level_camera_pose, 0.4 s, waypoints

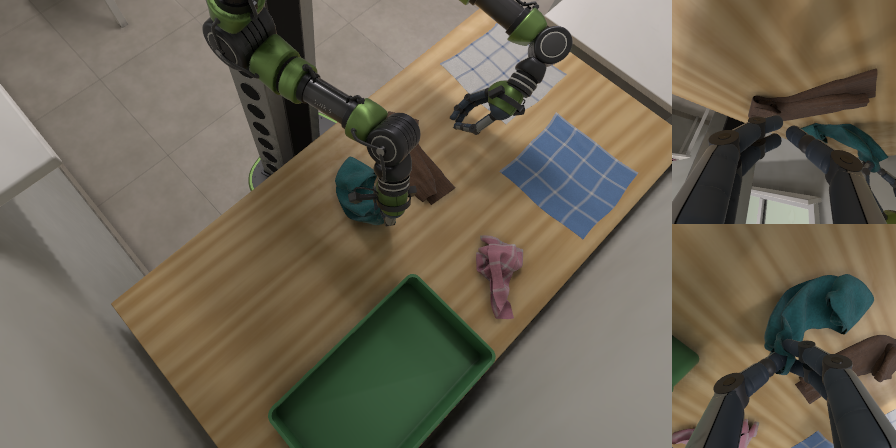R 112 854 336, -2 99 14, -17 -14 97, 0, tips 0 -4 145, 12 6 147, -12 9 146. L 307 858 568, -64 77 2, -3 -1 -100, 3, tips 0 11 146, 12 -10 147, -12 -9 147. Base. Camera 1750, 1 94 33, 100 -1 0
R528713334498599514483486597000t500500500i500500500m500500500 L577714392436577502497499400003t500500500i500500500m500500500 B500500500

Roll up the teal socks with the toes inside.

R527708346500599516498484599000t500523486i500477488m500482492 L577715392436577502497500400003
